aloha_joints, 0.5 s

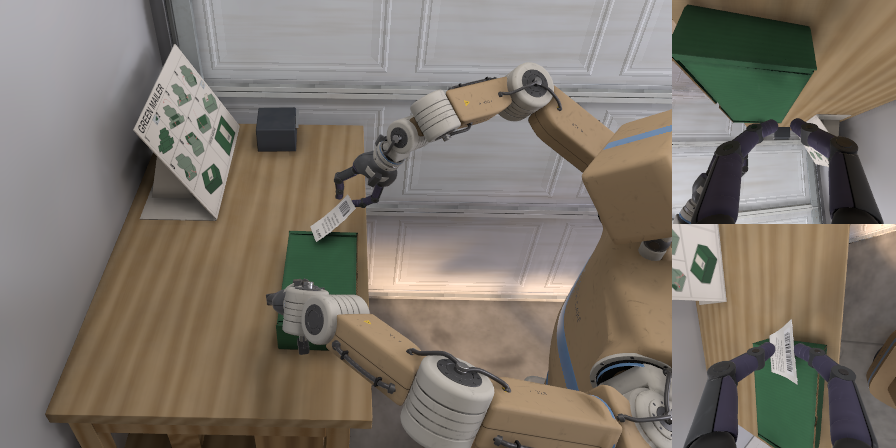R joints 128 8 -116 70 -69 10 -39, 596 -168 976, 52 -4 -85, -84 -22 -50, 20, tips 0 -19 146, 0 19 147. L joints 121 27 -124 73 -21 32 11, 604 119 965, 36 -65 -67, 87 49 0, 14, tips 0 16 146, 0 -15 147. Torso joints 365. Base. Camera 287 810 1825, 24 -70 -67, -94 -33 1
[2.109, 0.475, -2.159, 1.278, -0.365, 0.550, 0.200, 0.11, 0.000, 0.016, 0.146, 0.000, -0.015, 0.147, 2.239, 0.141, -2.022, 1.219, -1.196, 0.174, -0.689, 0.16, 0.000, -0.019, 0.146, 0.000, 0.019, 0.147, 0.365, 0.000, 0.000, 0.000]

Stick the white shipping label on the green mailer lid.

[2.107, 0.475, -2.160, 1.278, -0.364, 0.550, 0.199, 0.11, 0.000, 0.016, 0.146, 0.000, -0.015, 0.146, 2.248, 0.063, -1.978, 1.325, -1.178, 0.086, -0.535, 0.16, 0.000, -0.019, 0.147, 0.000, 0.019, 0.146, 0.365, 0.000, 0.000, 0.000]
